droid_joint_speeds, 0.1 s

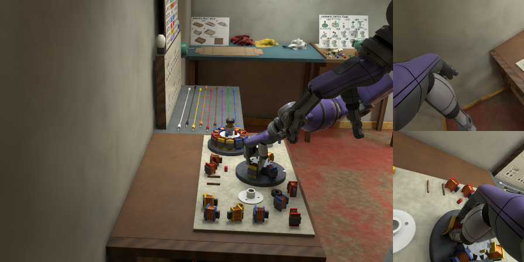R joints 27 40 -34 106 7 -84 72, 449 -278 69, 1 -1 -100, 81 -59 1, 7, tips 15 31 124, 16 60 126, 7 45 62, -10 43 56. L joints 88 65 -50 124 71 -96 51, 420 242 414, 0 0 -100, -100 0 0, 96, tips 15 12 123, 21 -106 124, 4 -106 125, -13 -107 122. Torso joints 531. Base. Camera 645 870 684, 0 -92 -39, -100 0 1

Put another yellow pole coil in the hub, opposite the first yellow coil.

[0.00, 0.00, 0.00, 0.00, 0.00, 0.00, 0.00, 1.00, 0.000, 0.000, 0.000, 0.000, 0.000, 0.000, 0.000, 0.000, 0.000, 0.000, 0.000, 0.000, 0.00, 0.00, 0.00, 0.00, 0.00, 0.00, 0.00, 0.00, 0.000, 0.000, 0.000, 0.000, 0.000, 0.000, 0.000, 0.000, 0.000, 0.000, 0.000, 0.000, 0.000, 0.000, 0.000, 0.00]
